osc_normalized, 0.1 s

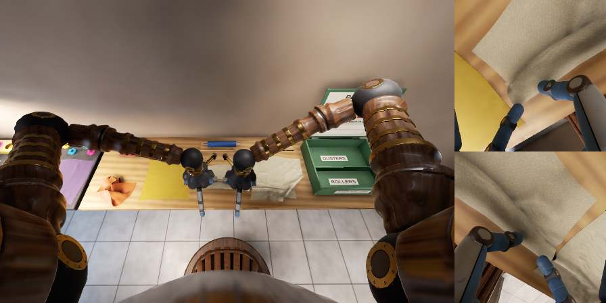R 453 -59 54, 9 0 -100, -11 -99 -1, 40, tips 0 -30 179, 146 0 158, 0 30 179, -146 0 158. L 458 127 53, 9 0 -100, 10 -99 1, 40, tips 0 30 179, 146 0 158, 0 -29 179, -146 0 157. Base. Head 0 56. Camera 108 1 871, 56 0 -83, 0 -100 0

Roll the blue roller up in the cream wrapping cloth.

[0.011, -0.002, -0.005, 0.000, 0.000, 0.000, 0.58, 0.000, 0.000, 0.000, 0.000, 0.000, 0.000, 0.000, 0.000, 0.000, 0.000, 0.000, 0.000, 0.013, -0.001, -0.006, 0.000, 0.000, 0.000, 0.59, 0.000, 0.000, 0.000, 0.000, 0.000, 0.000, 0.000, 0.000, 0.000, 0.000, 0.000, 0.000, 0.000, 0.000, 0.000, 0.000, 0.000]
